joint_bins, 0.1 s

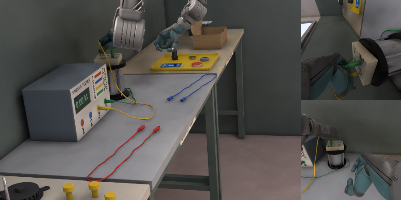R joints -22 72 -74 130 -62 -57 149, 131 -202 942, 14 46 -88, 95 -30 -1, 12, tips 17 28 106, 17 66 108, 7 43 74, -10 40 66. L joints 8 19 -74 103 -50 -50 3, 380 -74 984, 85 21 -48, -25 97 -1, 1, tips 17 -35 106, 19 -57 108, 6 -45 63, -11 -43 56. Torso joints 573. Base. Camera -438 1814 1422, 29 -90 -31, -96 -28 -9

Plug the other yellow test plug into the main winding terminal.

128 128 128 128 128 128 128 31 128 128 128 128 128 128 128 128 128 128 128 128 127 128 128 126 126 129 130 1 129 126 126 129 130 126 128 128 128 128 128 128 128 128 128 128
